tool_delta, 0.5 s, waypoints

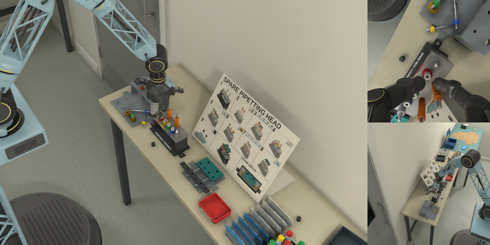R -84 1377 1372, 4 100 4, 41 -5 91, 13, tips 0 -18 169, 30 124 157, 0 18 173, -30 125 157. Base. Camera 1509, 0 72 69, 100 0 0

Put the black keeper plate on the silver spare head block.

R487494447500500503515t500492506i500500500m500506505r500500500
